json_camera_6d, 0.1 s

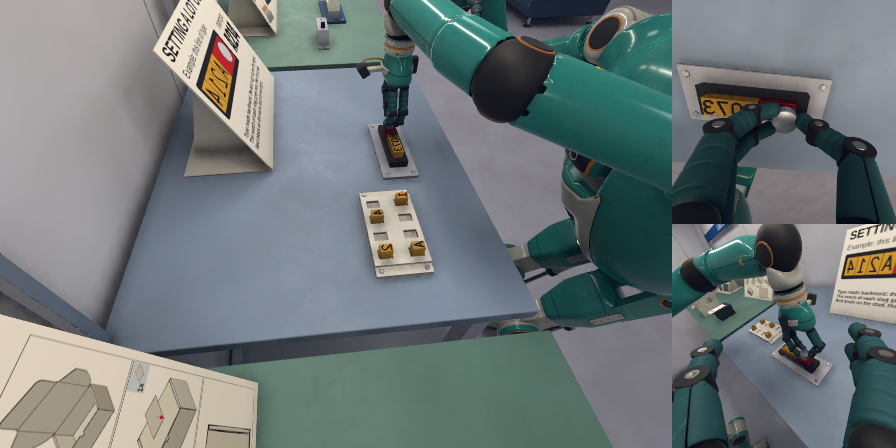R 220 -430 701, -55 76 -33, -77 -31 56, 126, tips 0 -75 146, 12 74 147, -12 74 147. L 124 -245 762, 1 63 77, -16 -76 63, 17, tips 0 20 144, 12 -12 146, -12 -15 146. Base. Camera 495, 0 -64 -77
{"right": {"position": [0.220, -0.430, 0.701], "rotation": [-0.324, -0.565, -0.759, -0.768, -0.311, 0.560], "gripper": 0.126, "thumb": [0.000, -0.075, 0.146], "index": [0.012, 0.074, 0.147], "middle": [-0.012, 0.074, 0.147]}, "left": {"position": [0.124, -0.245, 0.762], "rotation": [-0.987, 0.130, -0.092, -0.159, -0.762, 0.627], "gripper": 0.017, "thumb": [0.000, 0.020, 0.144], "index": [0.012, -0.012, 0.146], "middle": [-0.012, -0.015, 0.146]}, "base": [0.000, 0.000, 0.000]}

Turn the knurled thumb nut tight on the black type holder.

{"right": {"position": [0.220, -0.430, 0.701], "rotation": [-0.324, -0.565, -0.759, -0.768, -0.312, 0.560], "gripper": 0.126, "thumb": [0.000, -0.075, 0.146], "index": [0.012, 0.074, 0.147], "middle": [-0.012, 0.074, 0.147]}, "left": {"position": [0.124, -0.247, 0.762], "rotation": [-0.953, -0.230, 0.196, 0.302, -0.742, 0.599], "gripper": 0.002, "thumb": [0.000, -0.009, 0.129], "index": [0.012, 0.012, 0.134], "middle": [-0.012, 0.011, 0.133]}, "base": [0.000, 0.000, 0.000]}
